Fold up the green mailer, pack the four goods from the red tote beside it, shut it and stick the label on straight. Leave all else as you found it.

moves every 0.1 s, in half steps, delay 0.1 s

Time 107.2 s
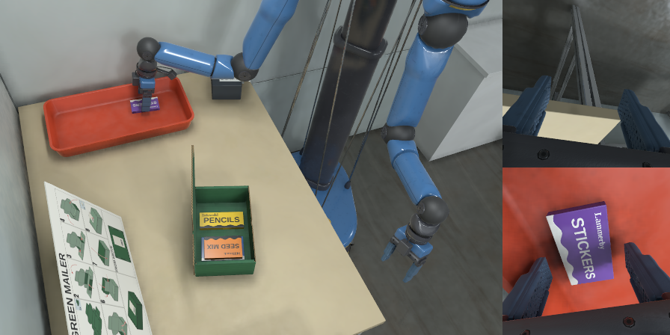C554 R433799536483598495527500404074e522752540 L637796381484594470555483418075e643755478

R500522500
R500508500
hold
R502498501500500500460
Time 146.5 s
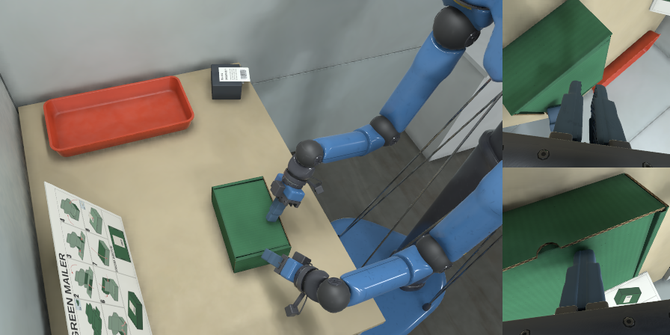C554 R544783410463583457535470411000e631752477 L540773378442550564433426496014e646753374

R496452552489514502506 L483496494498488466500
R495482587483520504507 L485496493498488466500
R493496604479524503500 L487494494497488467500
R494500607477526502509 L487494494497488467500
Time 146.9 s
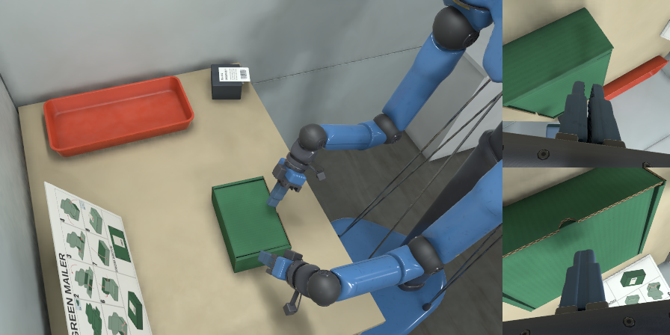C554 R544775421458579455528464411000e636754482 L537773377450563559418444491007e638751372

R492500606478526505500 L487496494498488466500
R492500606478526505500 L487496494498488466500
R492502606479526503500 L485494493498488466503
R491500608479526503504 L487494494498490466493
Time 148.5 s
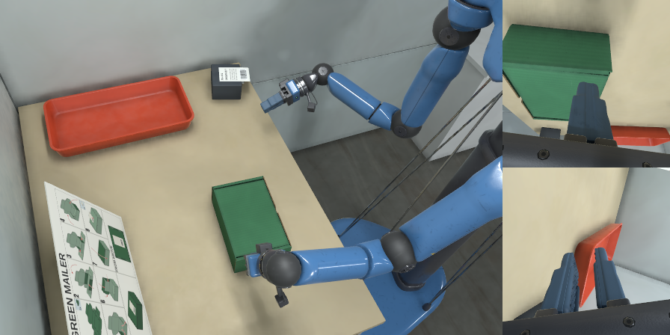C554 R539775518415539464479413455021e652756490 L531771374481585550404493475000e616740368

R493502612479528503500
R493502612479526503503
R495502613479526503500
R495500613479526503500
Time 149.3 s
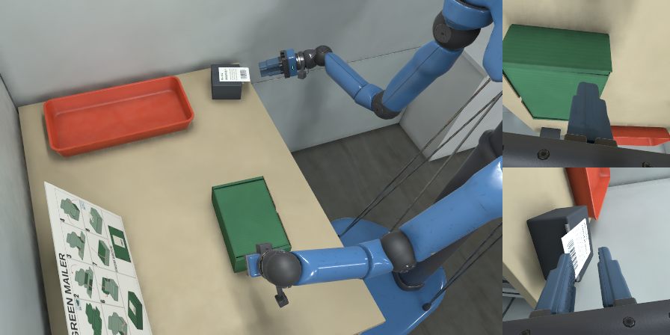C554 R537776567404526490475403496028e639753508 L531771374481585550404493475000e616740368

hold
hold
hold
hold
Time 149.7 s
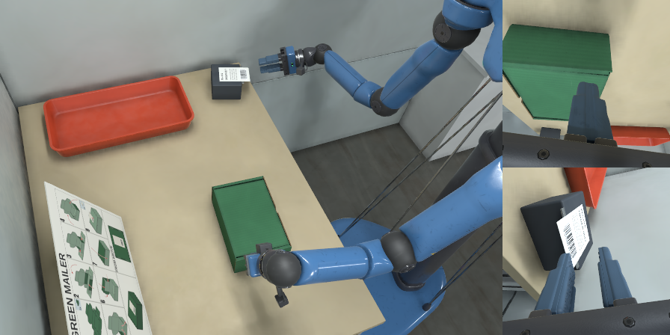C554 R537776570404526492474403498031e639753509 L531771374481585550404493475000e616740368

hold
R488524500499498513496
R478546498498498525495
R474546500498500522500
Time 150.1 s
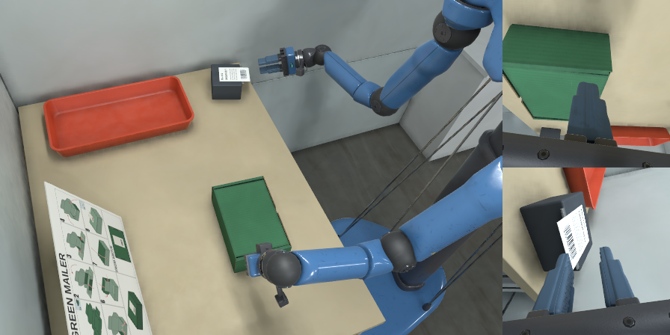C554 R536778570403522491478402498031e638752510 L531771374481585550404493475000e616740368

R472532499499502516500
R471518498499502509500
R472506496
R472500496500500500500
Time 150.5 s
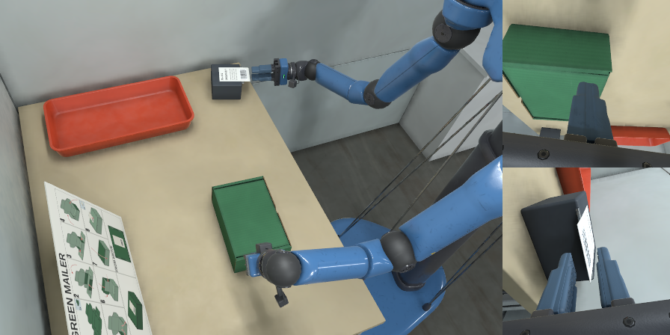C554 R530786569401509491491400499026e632750516 L531771374481585550404493475000e616740368

R473498497
R482498498
hold
hold
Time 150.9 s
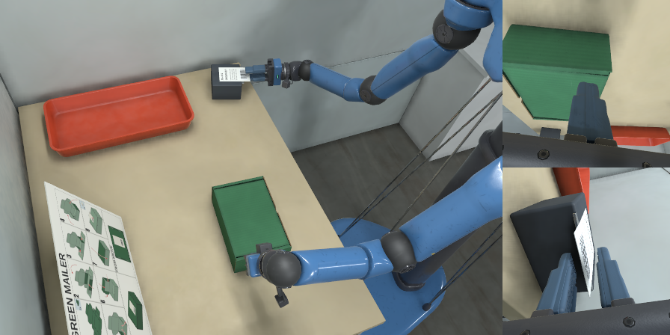C554 R524785569401509491491400499026e629748518 L531771374481585550404493475000e616740368

R503500499500500500474
hold
hold
hold
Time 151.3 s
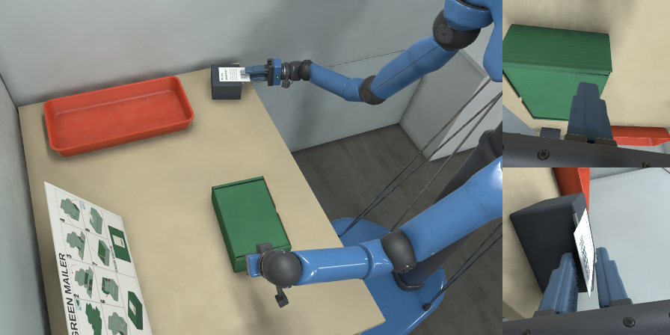C554 R524786569401509491491400499009e629748517 L531771374481585550404493475000e616740368

hold
hold
hold
hold
R504478500499500497500
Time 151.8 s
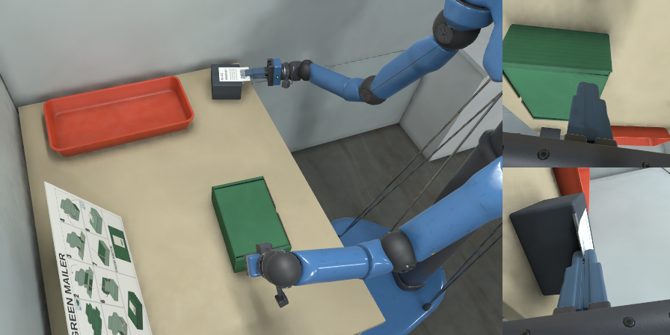C554 R524786569401509491491400499000e629748517 L531771374481585550404493475000e616740368

R509452501500500493500
R513432499500500488500
R510422492502498485500
R507436467501498487500
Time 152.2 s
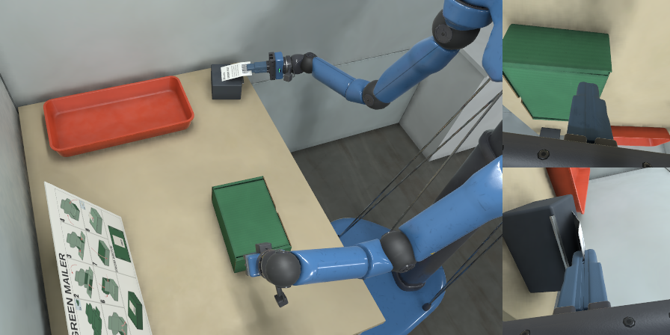C554 R526777569401514491486401499000e633750513 L531771374481585550404493475000e616740368

R505458439501498491500
R504480415502496494500
R505492399500494496500
R506496393499494497500
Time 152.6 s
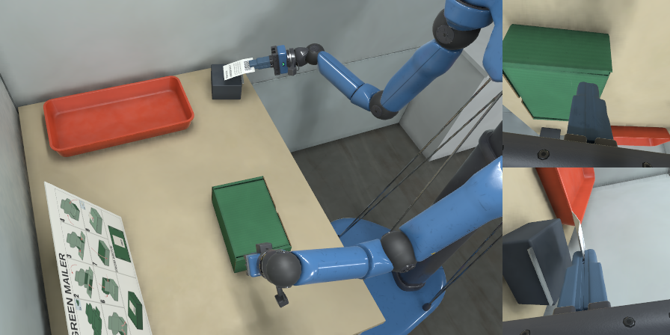C554 R527767557403522490478403497000e638753504 L531771374481585550404493475000e616740368

R508496394501494498500
R508498394501496498500
R508498394499496497500
R508498394499494497500
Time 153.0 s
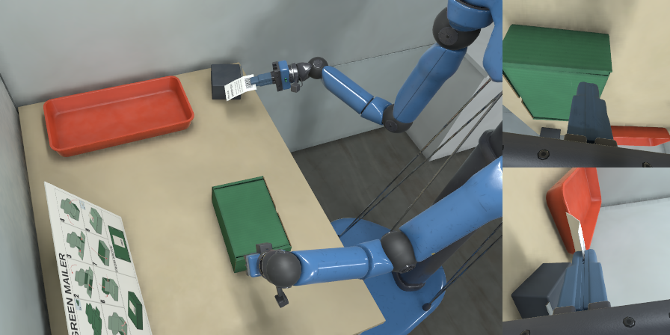C554 R528766533404525487476403496000e648756493 L531771374481585550404493475000e616740368

R506498393500494496500
R506498393502494497500
R508498394501494498500
R507498396499494497500
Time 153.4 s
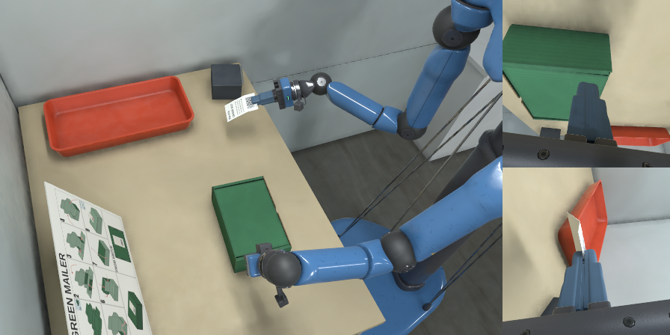C554 R529766510405528484473404494000e658755487 L531771374481585550404493475000e616740368

R507498396500496496500
R508498394500496496500
R508498394499494497500
R507496396499494497500
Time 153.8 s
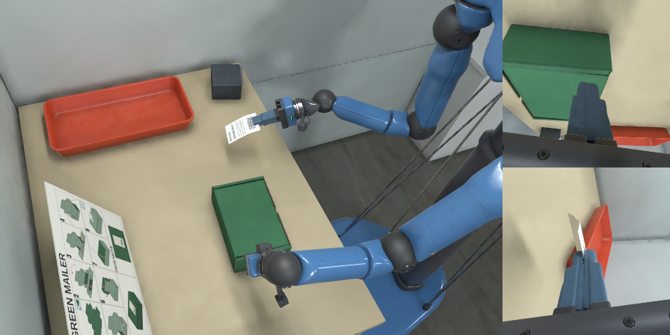C554 R530766487407530481470405493000e664755488 L531771374481585550404493475000e616740368

R508498394500494496500
R506498393500494496500
R506498393
R507498396499496497500
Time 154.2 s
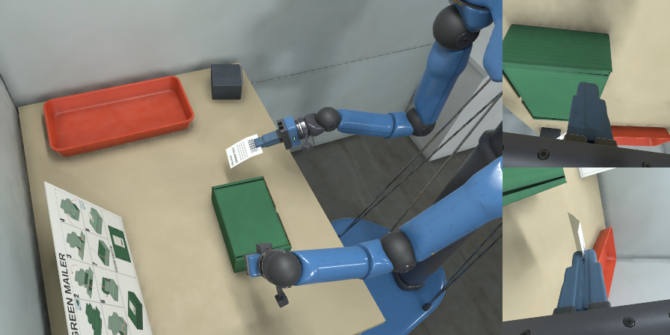C554 R532765463408533477468406492000e663755492 L531771374481585550404493475000e616740368

R508498394500494496500
R507496396500494496500
R507498396500494496500
R508500394500494496500
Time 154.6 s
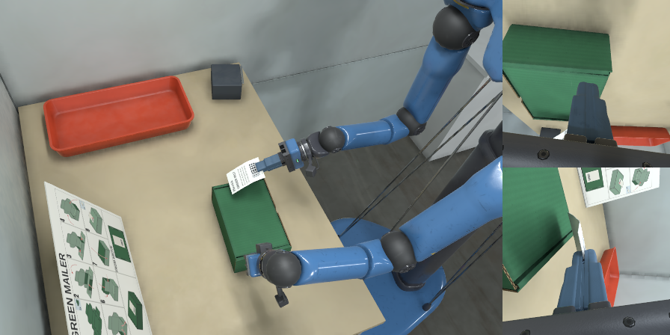C554 R533764440410535475466406490000e656756492 L531771374481585550404493475000e616740368

R506500400
R505498439501498498500
R503498481501498498500
hold
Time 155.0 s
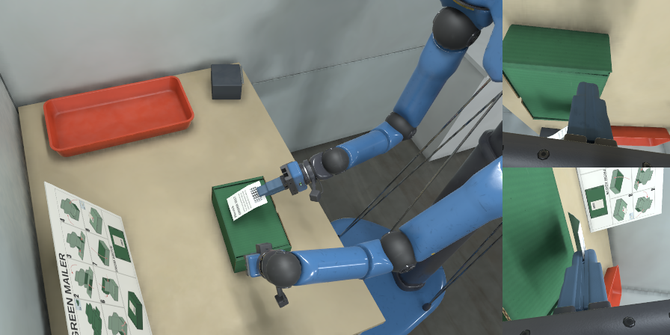C554 R534764420411537473465407489000e647755486 L531771374481585550404493475000e616740368

hold
hold
R500516500500498500500 L480502539500498500500
R500532500 L461504580500494500500
